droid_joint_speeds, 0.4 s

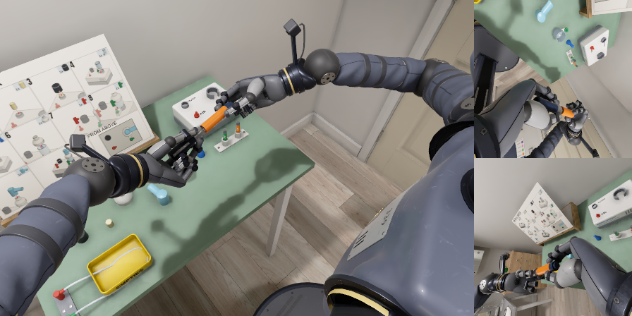R joints 42 55 -46 128 -115 38 -65, 482 -50 314, -1 99 -11, 89 -5 -46, 12, tips 15 31 125, 24 58 125, 6 58 125, -10 43 56, -22 42 51. L joints 110 50 -125 109 165 -35 96, 480 41 304, -2 -99 12, 3 12 99, 11, tips 16 -32 124, 24 -60 125, 6 -58 125, -10 -43 56, -22 -42 51. Torso joints 731. Base. Camera 136 288 786, 41 -45 -80, -73 -68 1

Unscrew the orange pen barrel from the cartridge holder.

[0.05, 0.17, 0.02, -0.02, 0.30, 0.07, -0.09, 1.00, -0.001, -0.006, 0.003, 0.002, 0.002, 0.000, 0.000, 0.002, 0.000, 0.000, 0.000, 0.000, 0.000, 0.000, 0.000, 0.00, 0.00, 0.00, 0.00, 0.00, 0.00, 0.00, 1.00, -0.001, 0.011, 0.005, 0.000, -0.002, 0.002, 0.001, -0.005, 0.004, 0.000, 0.000, 0.000, 0.000, 0.000, 0.000, 0.000, 0.000, 0.000, 0.000]
